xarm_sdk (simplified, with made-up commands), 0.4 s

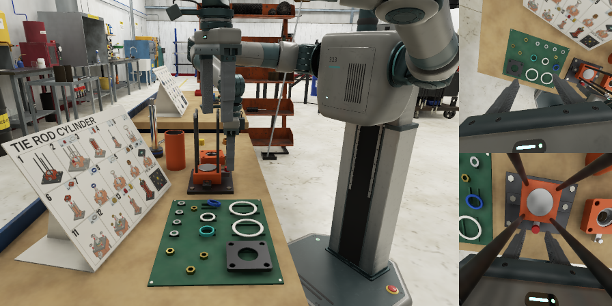R 511 -123 63, 0 0 -100, -50 -87 0, 49. L 698 116 300, 0 0 -100, -8 -100 0, 86. Base. Camera 1016 679 430, -50 -80 -33, -85 53 1
right.set_servo_cartesian([511.1, -122.5, 63.3, 179.8, -0.2, -29.8])
right.set_gripper_position(326)
left.set_servo_cartesian([697.5, 116.3, 300.0, -179.7, 0.1, -4.4])
left.set_gripper_position(572)
base.move(0.0, 0.0, 0.0)

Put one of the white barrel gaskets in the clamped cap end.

right.set_servo_cartesian([484.5, -114.3, 148.0, 180.0, -0.1, -29.8])
right.set_gripper_position(625)
left.set_servo_cartesian([652.2, 97.8, 200.9, -180.0, 0.2, -14.9])
base.move(0.2, 0.0, 0.0)
